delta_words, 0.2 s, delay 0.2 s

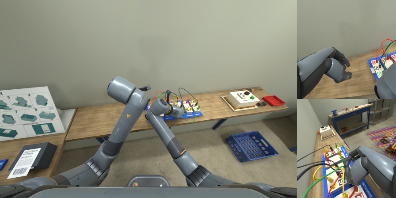R 203 547 404, 26 69 67, 85 16 -50, 0, tips 17 39 106, 24 51 107, 6 44 70, -13 41 62. L -88 409 348, 14 99 5, 41 -2 -91, 17, tips 17 -30 124, 25 -64 125, 6 -64 125, -13 -40 66. Base. Head 0 48. Camera 623, 0 74 67, 100 0 0

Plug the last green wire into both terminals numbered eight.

R right 1 down 7 away 1 tipaway 0t501502499i500498499m500500498r500501499 L right 0 open 1t500500500i500500500m500500500r500500500 B500500500
